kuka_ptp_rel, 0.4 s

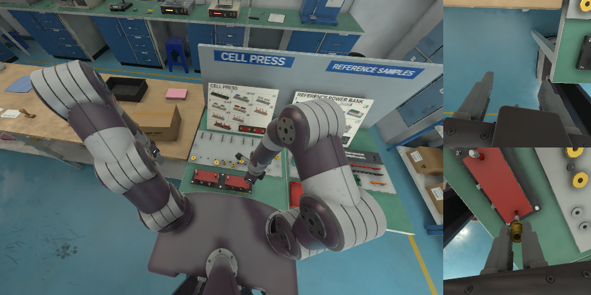R joints -25 7 46 118 0 8 135, 280 -86 939, 0 0 -100, 94 -35 0, 17. L joints 43 24 8 129 0 18 -52, 281 393 992, 1 0 -100, -16 -99 -1, 67. Torso joints 779. Base. Camera 9 13 1640, 52 9 -85, 16 -99 0

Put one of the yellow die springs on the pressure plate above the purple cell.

R: PTP_REL {A1 -1.04, A2 1.22, A3 0.15, A4 -1.07, A5 0.03, A6 -0.31, A7 1.01}
R: GRIP(12.7)
